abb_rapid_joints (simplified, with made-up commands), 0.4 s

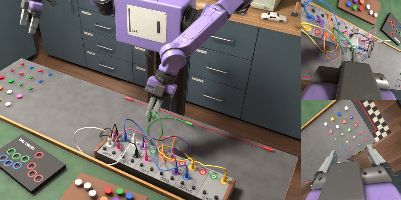R joints 67 117 134 129 65 100 -167, 355 -474 244, 39 -18 -90, -43 -90 0, 94. L joints 153 36 18 105 -43 -41 54, 573 265 183, 47 -13 -87, 15 -96 22, 10. Torso joints 732. Base. Camera 1394 691 972, -70 -37 -62, -46 89 0
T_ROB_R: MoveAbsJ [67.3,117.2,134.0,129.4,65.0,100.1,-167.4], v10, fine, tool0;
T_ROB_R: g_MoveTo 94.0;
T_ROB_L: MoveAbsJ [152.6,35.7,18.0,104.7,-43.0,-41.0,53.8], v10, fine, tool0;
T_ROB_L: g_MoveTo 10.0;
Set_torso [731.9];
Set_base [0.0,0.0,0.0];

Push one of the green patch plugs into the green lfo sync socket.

T_ROB_R: MoveAbsJ [67.3,117.2,133.9,129.4,65.1,100.0,-167.5], v10, fine, tool0;
T_ROB_L: MoveAbsJ [144.3,25.0,8.3,105.9,-70.0,-17.5,57.9], v200, fine, tool0;
T_ROB_L: g_MoveTo 0.0;
Set_base [0.1,0.0,0.0];
